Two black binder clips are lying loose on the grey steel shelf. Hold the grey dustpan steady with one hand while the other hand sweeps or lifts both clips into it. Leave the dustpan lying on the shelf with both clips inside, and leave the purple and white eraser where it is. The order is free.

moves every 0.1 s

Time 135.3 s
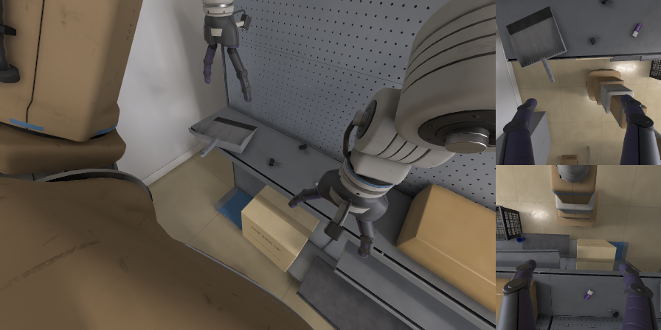C549 R539587285500600500425500566126t500426646i500574647e574506246 L486556364500600500575500434126t500575646i500426647e482482306

R500499498 L500499498
hold
Le494497500
L500498498t500498500i500503500
L497496504501499505500t500488500i500512500e496499503
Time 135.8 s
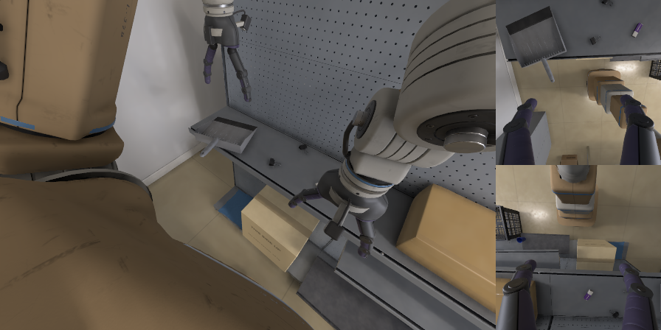C549 R539587285500600500425500566126t500426646i500574647e574506246 L486556365500600500575500434126t500574646i500427647e481481306

L494494513502499513500t500488500i500512500
L491491524505498522500t500489500i500511500
L488489534507498530500t500493500i500511500
L487487538509498534500t500494500i500511500
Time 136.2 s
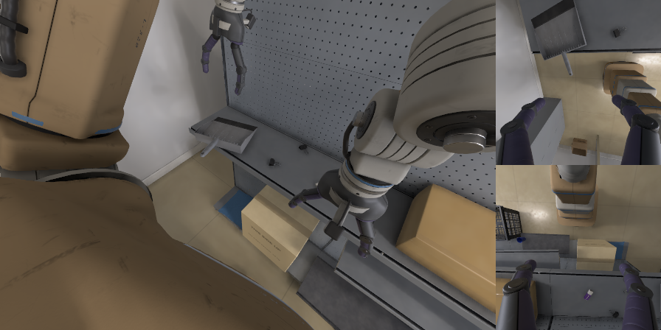C549 R539587285500600500425500566126t500426646i500574647e575506246 L482553375472596505574524437103t500560646i500441647e485486312

L487488538511498534500t500495500i500511500
L487489534512499533500t500494500i500511500
L487490533513499534500t500493500i500511500
L488491530514500533500t500492500i500511500
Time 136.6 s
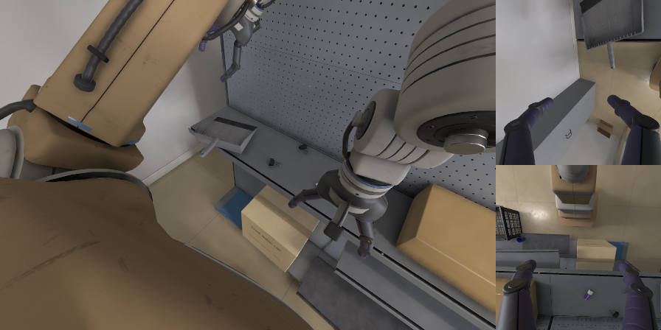C549 R538587284500600500425500566126t500426646i500574647e574506246 L475548390432571516554564446082t500553646i500454647e494502320

L490493528515502532500t500492500i500511500
L492494526516504533500t500492500i500512500
L494495523516505532500t500492500i500512500
L496497519516506531500t500492500i500510500
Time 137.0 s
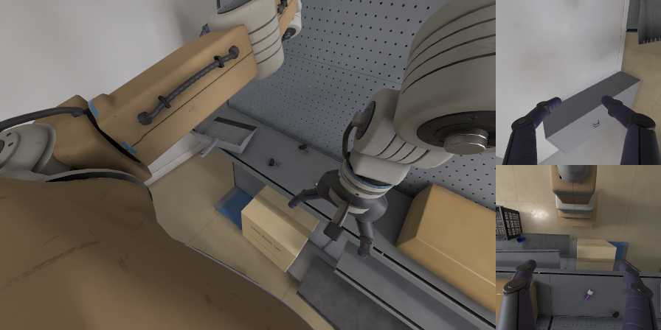C549 R538587284500600500425500566126t500426646i500574647e574506246 L471545403410531530518590461059t500543646i500467647e501522324

L497498516517507530500t500490500i500506500
L498498513517509529500t500488500i500504500
L500498510516510527500t500491499i500502499
L502500507515511527500t500493498i500513496
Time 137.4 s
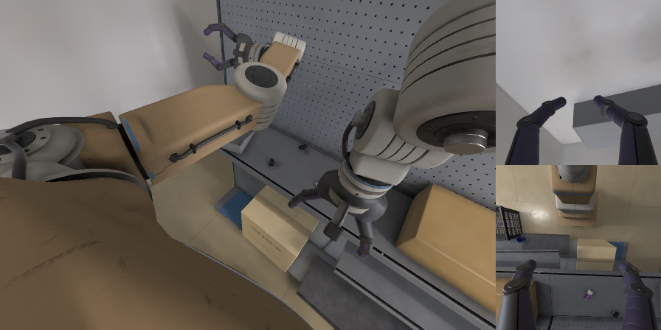C549 R538587284500600500425500566126t500426646i500574647e574506246 L471544410410486542477596483041t500531646i500473647e503545324

L503500506515512526500t500498500i500502500
L504501504514513525500t500493499i500509498
L505501503513514525500t500499501i500494502
L506501503513515525500i500495501
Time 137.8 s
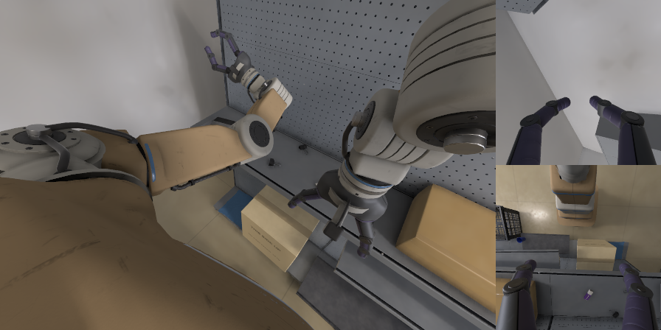C549 R538587284500600500425500566126t500426646i500574647e574506246 L473544413430448549444583508028t500525645i500480645e498568321

L507500503512516525500
L509500502511517526500
L510500503510518527500
L511500504508519528500
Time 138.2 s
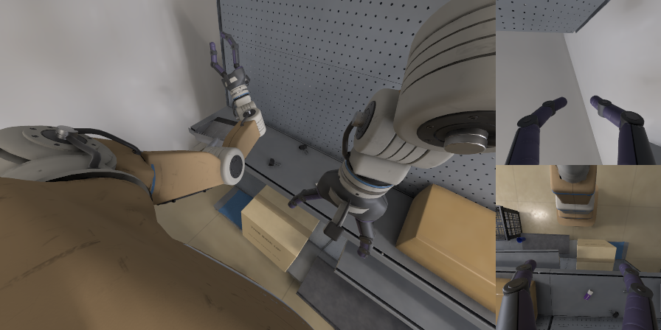C549 R538587284500600500425500566126t500426646i500574647e574506246 L478544415466421551425555535036t500527646i500474647e481586321

L511499505507520528500
L512498506505521529500
L512497508503520530500
L512497509501520530500
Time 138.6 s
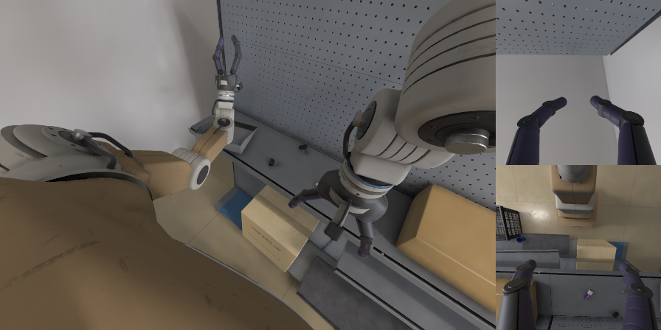C549 R539587284500600500425500566126t500426646i500574647e575506246 L485545419515414548423521560036t500527646i500474647e458592325

L512495510500520530500
L513494511498519530500
L512493511495517530500
L513493511493516530500
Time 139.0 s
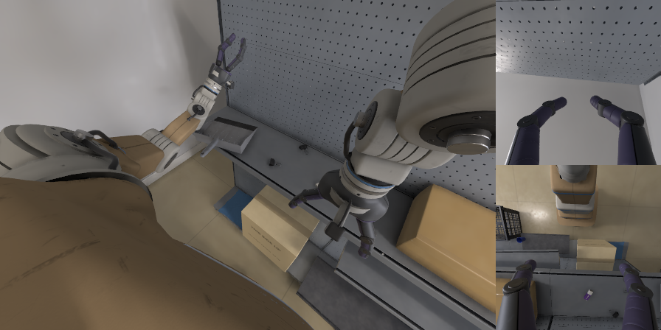C549 R539587284500600500425500566126t500426646i500574647e575506246 L493545423559431541439495579036t500527646i500474647e438582334

L513492511491515531500
L511492510490513530500
L510492508488511529500
L508493506487508526500
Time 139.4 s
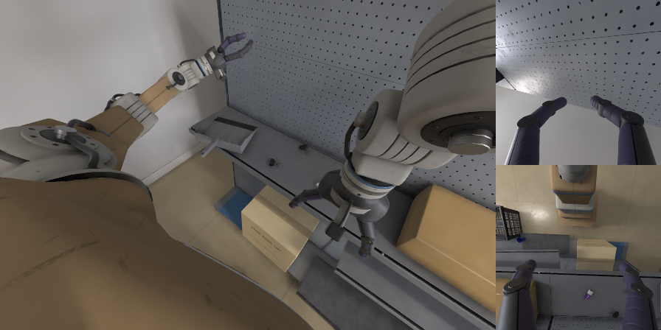C549 R539587284500600500425500566126t500426646i500574647e575506245 L500546428588467534460486591036t500527646i500474647e430561342

L507493503487505524500
L507494500487502522500
L507495498486500522500
L507497495486497522500
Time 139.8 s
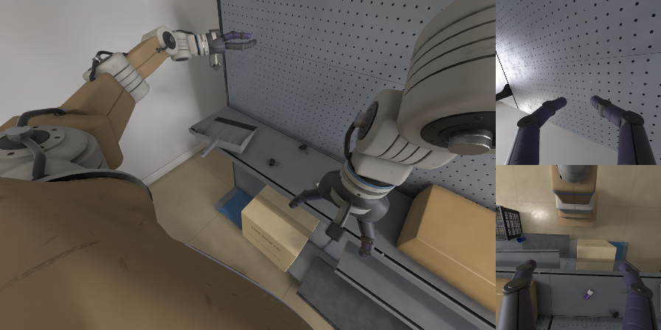C549 R539587284500600500425500566126t500426646i500574647e575506245 L503546430595503532468493594036t500527646i500474647e431543346

L508498492486494522500
L508500489486491522500
L507500485487488522500
L505501480488485524500
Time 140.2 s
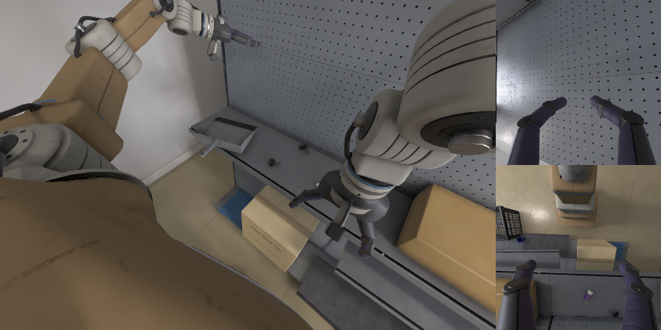C549 R539587284500600500425500566126t500426646i500574647e575506245 L505548428584537539457500591036t500527646i500474647e431531346

L503502476490482525500
L501502471493479526500
L499503468496477525500
L497504466500475525500e523474498
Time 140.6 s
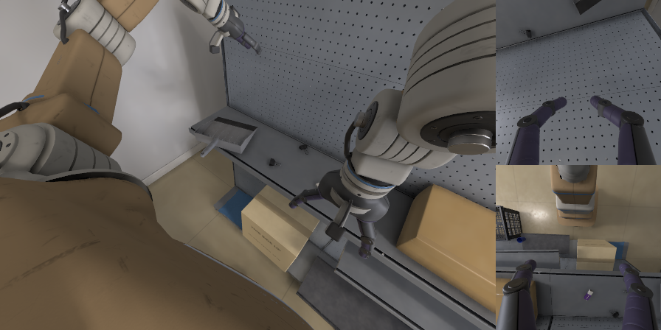C549 R539587284500600500425500566126t500426646i500574647e575506246 L504550418552566554434491575036t500527646i500474647e433523345

L496506466503475524500e529467495
L495506466507477522500e533458490
L494507467509479519500e537452483
L491507472509482516500e539454479
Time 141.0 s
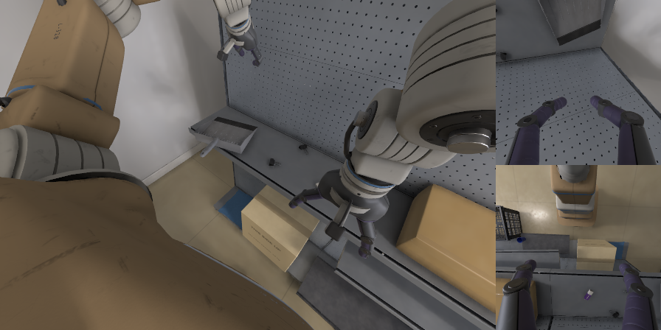C549 R539587284500600499425500566126t500426646i500574647e575506246 L501553406511570571421463549036t500527646i500474647e444507341

L490505478507486512500e537465480
L494503487504492507500e525482487
hold
L499500497500499501500
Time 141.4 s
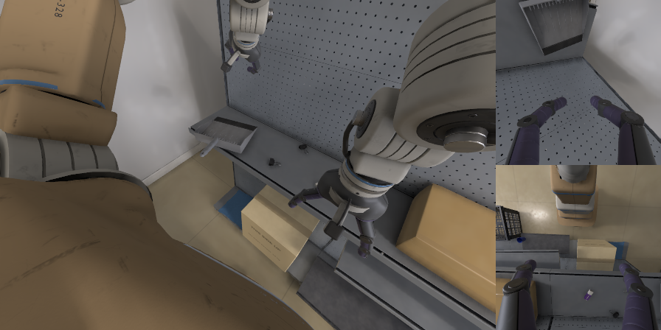C549 R538587285500600500425500566126t500426646i500574647e574506246 L497554401493564576420450534036t500527646i500474647e453497336

hold
hold
hold
hold
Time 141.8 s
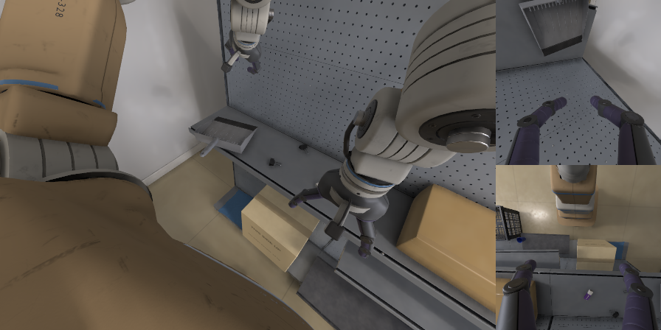C549 R539587284500600500425500566126t500426646i500574647e575506246 L497555401492564576420450534036t500527646i500474647e454497335

hold
L501497496
hold
hold
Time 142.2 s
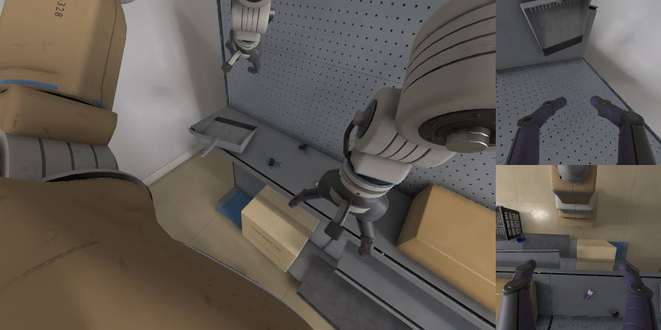C549 R539587284500600500425500566126t500426646i500574647e575506246 L497554400493564576420450534036t500527646i500474647e454497335

hold
hold
R500501498 L500501498
R500505498e501511503 L500505498e502506500
R500511498e501519503 L500510498e502512500
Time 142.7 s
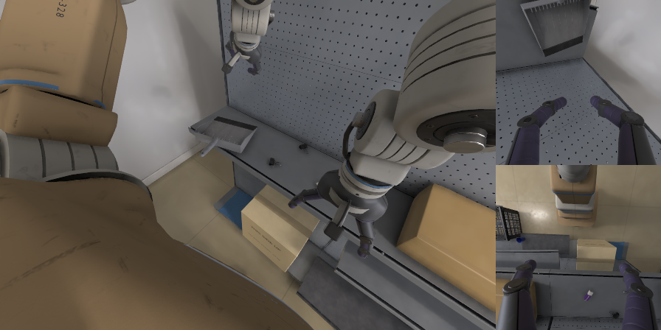C549 R539587285500600500425500566126t500426646i500574647e575506246 L497555400493565576420450534036t500527646i500474647e454496335

R500515498e501523503 L500514497e501518500
R500518498e501525502 L500518497e501521501
R500522498e501528503 L500521498e502523501
R500526498e501531504 L500525498e502525502
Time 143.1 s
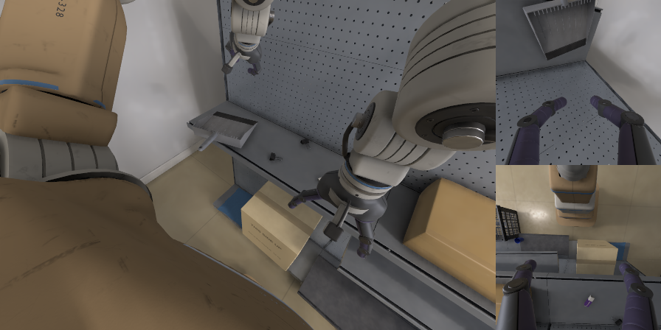C549 R539588285500600500425500566126t500426646i500574647e575508247 L497555400493564576420450534036t500527646i500474647e454495335

R500525498e501529503 L500525498e502525502
R500522498e500525502 L500522498e501524502
R500520498e500522501 L500519498e501522501
R500519497e500521500 L499518497e501522501
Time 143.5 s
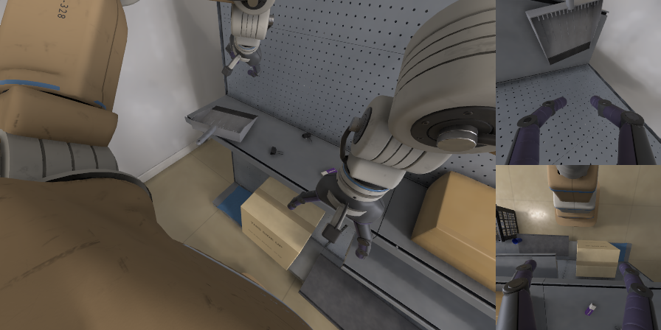C549 R538589284500600500425500566126t500426646i500574647e576510248 L497557400493564576420450534036t500527646i500474647e454496336

R500520497e500521500 L499519497e501522501
R501518498e500520500 L500518498e502521501
R501518499e499520501 L500518498e502521501
R500519499e499521501 L500518498e502522501
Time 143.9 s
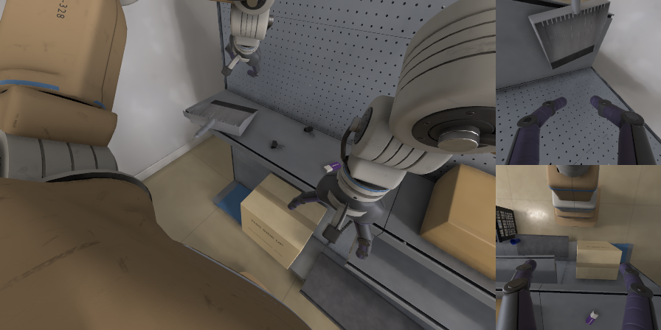C549 R538589284500600500425500566126t500426646i500574647e576510248 L497557400492564576420450534036t500527646i500474647e454496335

R500519498e499521501 L500518498e502522500
R500520498e500522501 L500520498e502523501
R500520498e500522501 L500520498e502523501
R500521498e500522501 L500521498e502523501
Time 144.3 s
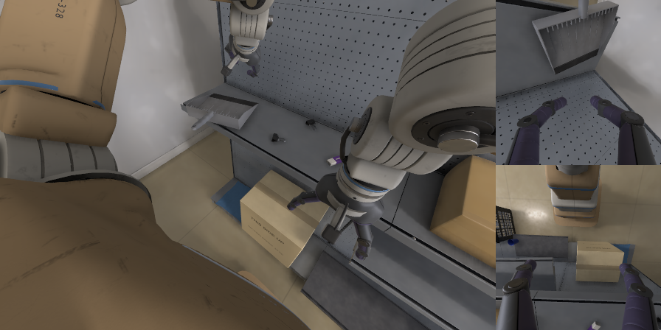C549 R538589284500600500425500566126t500426646i500574647e576510248 L497556400492564576420450534036t500527646i500474647e454496335

R500520498e500522501 L500520498e502522501
R500520498e500522501 L500519498e502522501
R500520498e500522501 L500519498e502522501
R500521498e500522501 L500520498e502523501
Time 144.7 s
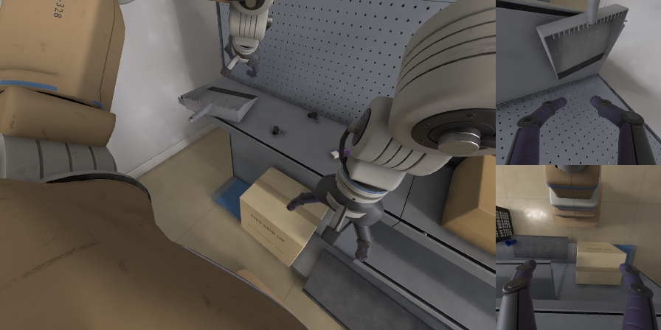C549 R538589284500600500425500566126t500426646i500574647e575510248 L496557399492565576420450534036t500527646i500474647e453496335

R500521498e500523501 L500520498e502523501
R500521498e500523501 L500520498e502523501
R500521498e501522501 L500520498e502523502
R500520498e501521501 L500519498e502522502
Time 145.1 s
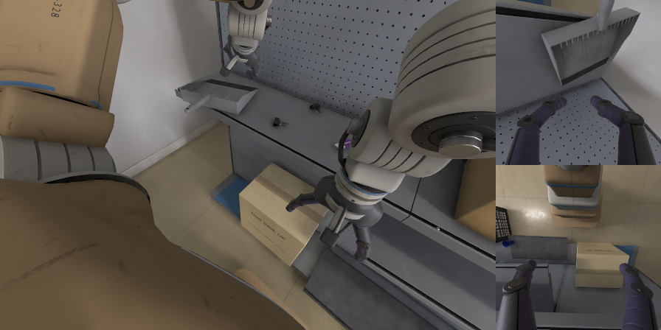C549 R537589283500600500425500566126t500426646i500574647e575510247 L496556399492564576420450534036t500527646i500474647e453495335

R500519498e501521501 L500519498e502522501
R500519498e500521501 L500519498e502522501
R500521498e501522501 L500520498e502522501
R500520498e501522501 L500519498e501522501
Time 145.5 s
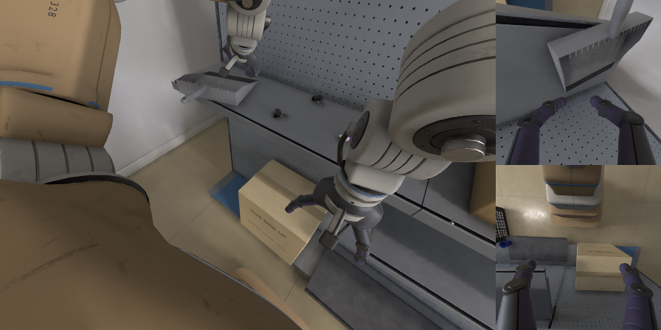C549 R537589282500600500425500566126t500426646i500574647e575509247 L495556398493564576420450534036t500527646i500474647e452495334

R500518499e500521501 L500517498e501522500
R500512499e500517500 L500511499e501518500
R500508498e500511500 L500507498e501512500
L500502498
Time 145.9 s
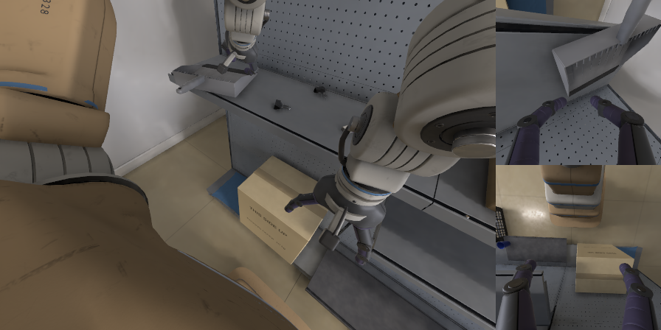C549 R536587282500600500425500566126t500426646i500574647e575509246 L495554397493564576420450534036t500527646i500474647e452495333

hold
hold
hold
hold
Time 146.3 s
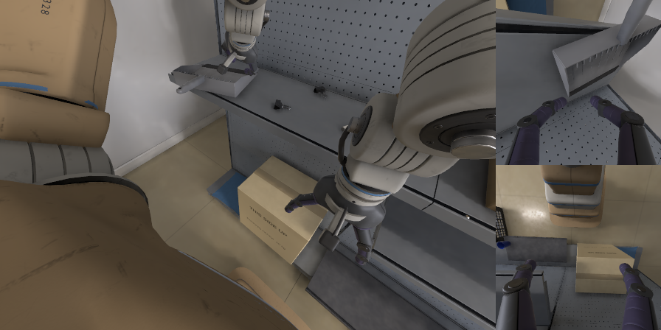C549 R536587282500600500425500566126t500426646i500574647e575509246 L495554398493564576420450534036t500527646i500474647e452495333

L501510503e504504502
L501520507
L502526511
L503527511
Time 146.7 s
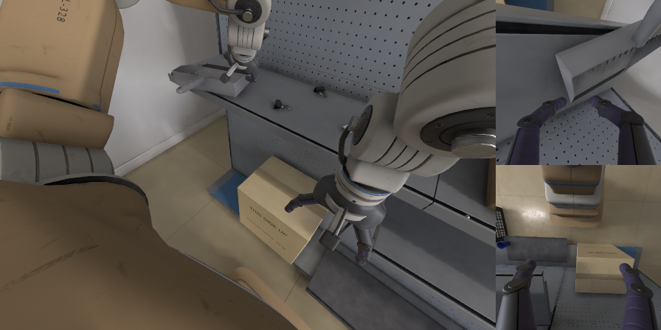C549 R536587282500600500425500566126t500426646i500574647e575509246 L495563401492565576420450534036t500527646i500474647e453498335

L503524509
L503518506500501500500
L502508503
L500502500
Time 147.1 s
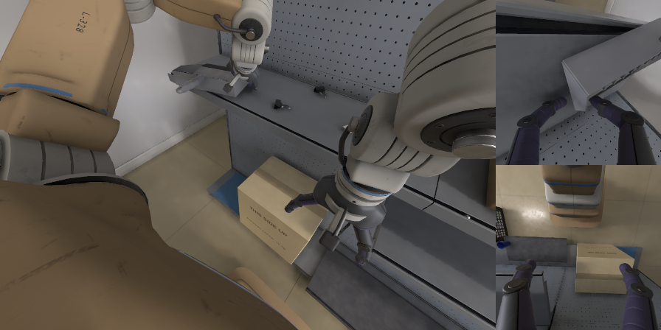C549 R536587281500600500425500566126t500426646i500574647e575509246 L496569404493565576421450535036t500527646i500474647e455502338

hold
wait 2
Lt500495500i500505500
hold
Lt500495500i500505500
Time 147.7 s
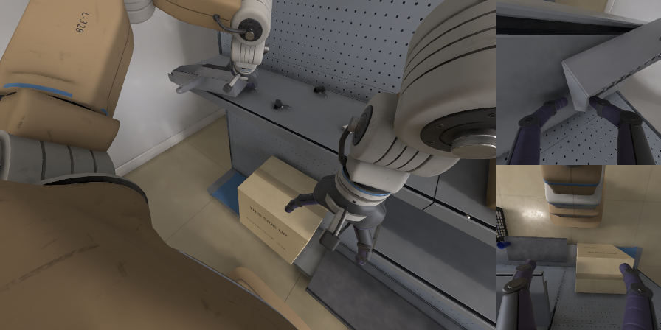C549 R536587282500600500425500566126t500426646i500574647e575509246 L496570404493565576421450535030t500523646i500477647e455503338

Lt500495500i500505500
Lt500495500i500505500
Lt500495500i500505500
Lt500495500i500505500
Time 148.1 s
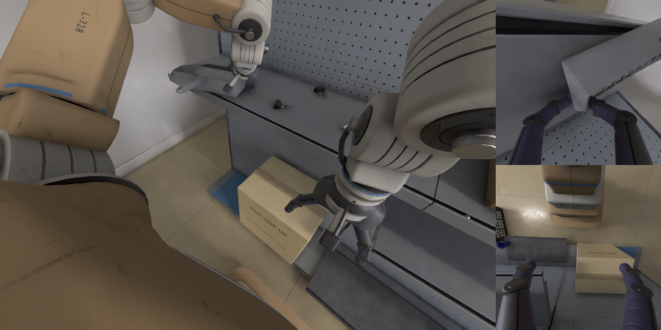C549 R536587282500600500425500566126t500426646i500574647e575509246 L496570404493565576421450535019t500518646i500482647e455503338

Lt500495500i500505500
Lt500495500i500505500
Lt500495500i500505500
Lt500495500i500505500
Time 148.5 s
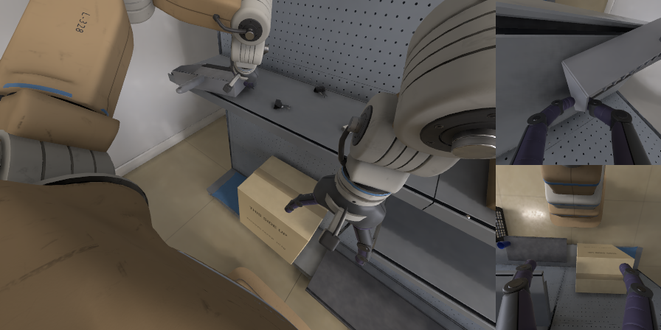C549 R536587282500600500425500566126t500426646i500574647e575509246 L496570404493565576421450535007t500512646i500488647e455503338

Lt500495500i500505500
Lt500495500i500503500
Lt500491495i500514493
Lt500482489i500527484
Lt500475484i500537475
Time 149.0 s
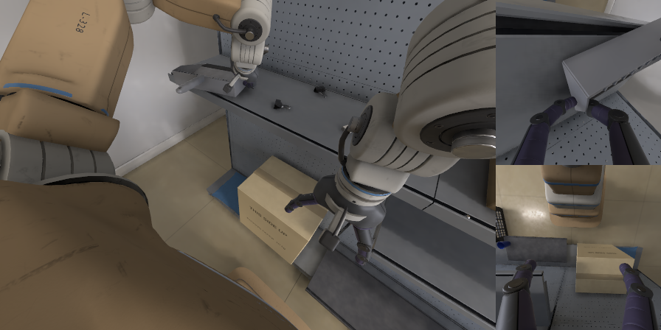C549 R536587282500600500425500566126t500426646i500574647e575509246 L496570404493565576421450535001t500508646i500491646e455503338

hold
hold
hold
hold
